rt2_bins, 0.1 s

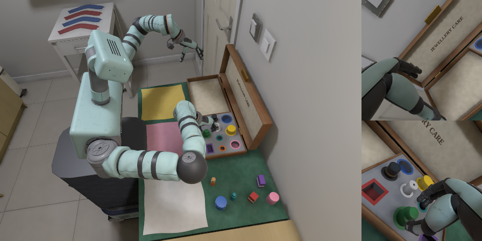R 514 -47 75, 3 1 -100, 100 0 3, 39, tips 12 14 105, 18 65 106, 3 65 105. L 494 249 262, 0 0 -100, -100 0 0, 81, tips 13 10 103, 18 -89 104, 3 -90 105. Base. Camera 374 -582 883, 3 60 -80, 99 -13 -7

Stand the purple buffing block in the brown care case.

0 133 120 134 128 128 128 130 128 128 128 128 128 128 128 128 128 128 128 128 128 128 128 0 128 128 128 128 128 128 128 128 128 128 128 128
